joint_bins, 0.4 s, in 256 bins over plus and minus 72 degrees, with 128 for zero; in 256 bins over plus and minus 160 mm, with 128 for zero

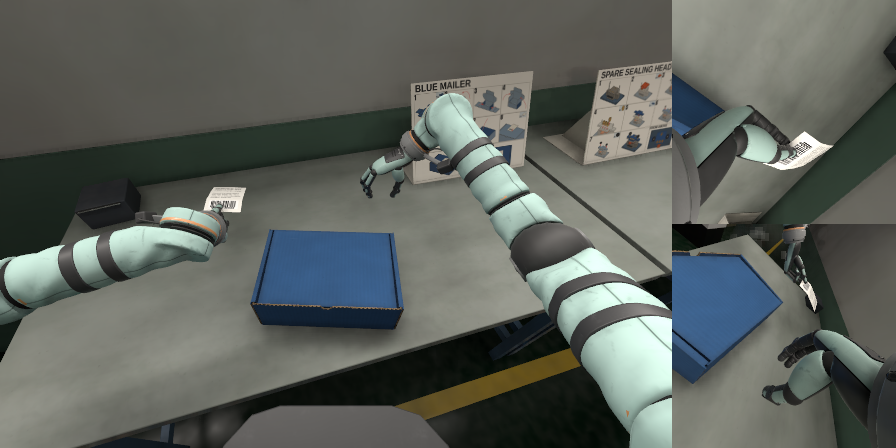R joints 64 25 -24 57 111 -108 -25, 579 -105 1016, 0 0 -100, 4 100 0, 39, tips 13 13 104, 18 65 105, 3 65 105. L joints 46 62 -54 124 51 -94 -72, 519 252 1021, 99 13 -9, 9 1 100, 0, tips 12 -36 105, 14 -43 105, 6 -38 53. Torso joints 315. Base. Head 0 45. Camera 105 1 1443, 66 0 -75, 0 -100 0

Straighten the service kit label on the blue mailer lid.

128 128 128 128 128 128 128 125 128 128 128 128 128 128 128 128 128 136 101 122 126 132 102 139 0 128 128 128 128 128 128 128 128 128 128 128 128 128 128 128
